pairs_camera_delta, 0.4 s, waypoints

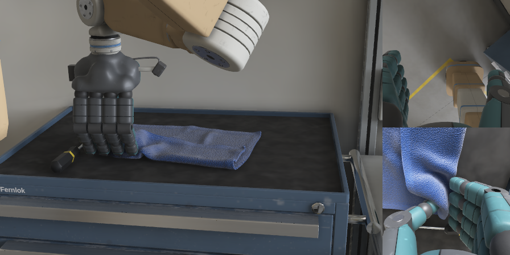R -158 25 1095, 3 95 30, -14 31 -94, 17, tips 0 -26 180, 43 16 184, 14 16 184, -14 16 184, -43 16 184. L -924 42 924, 3 95 32, 82 -20 53, 156, tips 0 97 180, 43 -93 183, 14 -93 183, -14 -93 183, -43 -93 183. Camera 407, -3 -95 -32

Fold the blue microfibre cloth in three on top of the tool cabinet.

R: position x=+0 y=+1 z=-3 rotation rx=-0.1 ry=+0.0 rz=+0.0 grip=-16 thumb thumb_x=+0 thumb_y=+7 thumb_z=+0 index index_x=+0 index_y=-9 index_z=+0 middle middle_x=+0 middle_y=-9 middle_z=+0 ring ring_x=+0 ring_y=-9 ring_z=+0 little little_x=+0 little_y=-9 little_z=+0 | L: position x=+0 y=+0 z=+0
